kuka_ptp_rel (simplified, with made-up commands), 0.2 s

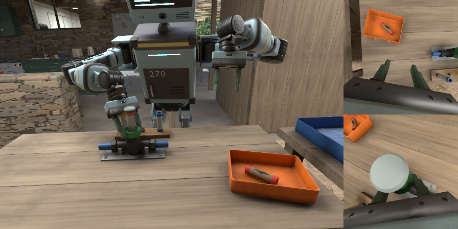R joints 104 31 -83 92 -112 56 19, 622 -58 86, 42 42 -81, 71 -71 1, 58. L joints 115 56 -71 111 -101 92 46, 541 273 223, 38 -5 -92, -14 -99 -1, 55. Torso joints 406. Camera 1199 157 380, -92 -11 -36, -11 99 -3

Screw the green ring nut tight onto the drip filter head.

R: PTP_REL {A1 -0.17, A2 -2.40, A3 -0.50, A4 2.85, A5 -11.76, A6 7.18, A7 22.45}
R: GRIP(44.5)
L: PTP_REL {A1 0.01, A2 -0.06, A3 -0.01, A4 -0.04, A5 -0.02, A6 0.02, A7 0.01}
